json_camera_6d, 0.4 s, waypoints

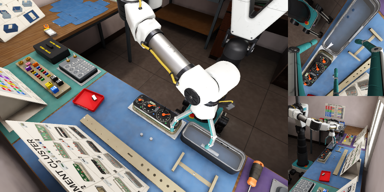R 194 134 653, 0 61 79, -50 69 -53, 147, tips 0 -80 200, 69 40 199, -69 40 200. Base. Camera 684, 0 -62 -79
{"arm": {"position": [0.194, 0.134, 0.653], "rotation": [0.869, 0.392, -0.304, -0.495, 0.685, -0.533], "gripper": 0.147, "thumb": [0.000, -0.080, 0.200], "index": [0.069, 0.040, 0.199], "middle": [-0.069, 0.040, 0.200]}, "base": [0.000, 0.000, 0.000]}

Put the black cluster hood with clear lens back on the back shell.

{"arm": {"position": [0.263, 0.191, 0.628], "rotation": [0.796, 0.478, -0.370, -0.605, 0.627, -0.491], "gripper": 0.147, "thumb": [0.000, -0.080, 0.200], "index": [0.070, 0.041, 0.200], "middle": [-0.069, 0.040, 0.200]}, "base": [0.000, 0.000, 0.000]}
